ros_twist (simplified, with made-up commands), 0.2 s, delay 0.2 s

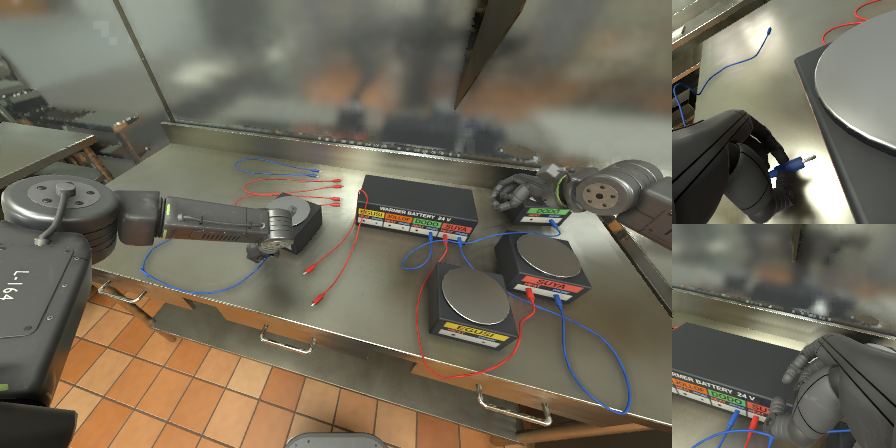R 561 -357 210, 21 51 -84, 94 -34 3, 8, tips 15 24 90, 15 54 92, 6 36 62, -8 34 55, -18 33 50. L 556 183 25, 21 -17 -96, -24 -96 12, 0, tips 10 -30 90, 15 -47 93, 6 -37 53, -8 -36 47, -19 -36 43. Base. Head 0 45. Camera 135 -1 566, 71 0 -71, 0 -100 0

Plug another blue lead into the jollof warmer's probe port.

right_twist: {linear: {x: 0.000, y: 0.000, z: 0.000}, angular: {x: 0.00, y: 0.00, z: 0.00}}
right_gripper: {position: 0.009}
right_thumb: {thumb_x: 0.000, thumb_y: 0.000, thumb_z: 0.000}
right_index: {index_x: 0.000, index_y: 0.000, index_z: 0.000}
right_middle: {middle_x: 0.000, middle_y: 0.000, middle_z: 0.000}
right_ring: {ring_x: 0.000, ring_y: 0.000, ring_z: 0.000}
right_little: {little_x: 0.000, little_y: 0.000, little_z: 0.000}
left_twist: {linear: {x: 0.003, y: -0.003, z: 0.000}, angular: {x: 0.00, y: 0.00, z: 0.00}}
left_gripper: {position: 0.000}
left_thumb: {thumb_x: -0.002, thumb_y: 0.007, thumb_z: 0.002}
left_index: {index_x: -0.001, index_y: -0.006, index_z: 0.003}
left_middle: {middle_x: 0.000, middle_y: 0.000, middle_z: 0.000}
left_ring: {ring_x: 0.000, ring_y: 0.000, ring_z: 0.000}
left_little: {little_x: 0.000, little_y: 0.000, little_z: 0.000}
cmd_vel: {linear: {x: 0.000, y: 0.000}, angular: {z: 0.00}}
head: {pan: 0.00, tilt: 0.00}
